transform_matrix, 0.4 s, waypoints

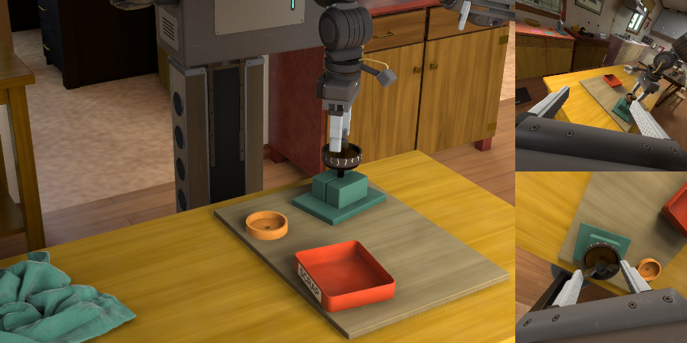R 510 -18 151, 0 -1 -100, 74 -67 0, 68. L 490 331 304, 66 -69 -30, -69 -71 11, 110. Base. Camera 1750 -778 812, -80 38 -45, 43 90 0
right matrix: 0.673 0.739 -0.002 0.510 0.739 -0.673 -0.006 -0.018 -0.005 0.003 -1.000 0.151; gripper: 0.068
left matrix: 0.291 -0.691 0.662 0.490 -0.132 -0.714 -0.687 0.331 0.947 0.113 -0.299 0.304; gripper: 0.110
base: 0.000 0.000 0.000

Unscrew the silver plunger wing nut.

right matrix: 0.675 0.738 -0.002 0.483 0.738 -0.675 -0.005 -0.013 -0.005 0.002 -1.000 0.151
left matrix: 0.291 -0.691 0.662 0.490 -0.133 -0.714 -0.687 0.331 0.947 0.112 -0.300 0.304
